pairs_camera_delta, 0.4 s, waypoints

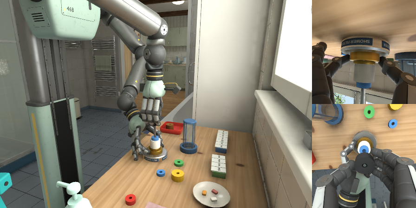R -4 55 701, 0 97 26, -38 24 -90, 35, tips 0 -26 145, 23 23 146, 0 27 147, -23 22 147. L -10 168 735, 53 75 -40, 74 -18 65, 52, tips 0 37 144, 23 -78 145, 0 -33 146, -23 -78 145. Base. Camera 385, 0 -97 -25

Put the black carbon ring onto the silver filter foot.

R: position x=+0 y=+48 z=+12 rotation rx=+0.0 ry=+0.0 rz=-0.1 grip=-15 thumb thumb_x=+0 thumb_y=+7 thumb_z=-2 index index_x=+0 index_y=-2 index_z=-1 middle middle_x=+0 middle_y=-7 middle_z=-2 ring ring_x=+0 ring_y=-2 ring_z=-1 | L: position x=-1 y=+3 z=+1 rotation rx=+0.2 ry=+0.1 rz=+0.1 grip=-15 thumb thumb_x=+0 thumb_y=-32 thumb_z=-10 index index_x=+0 index_y=+0 index_z=+0 middle middle_x=+0 middle_y=+45 middle_z=-19 ring ring_x=+0 ring_y=+0 ring_z=+0 | base forward=+0 left=+0 turn_left=+0.0
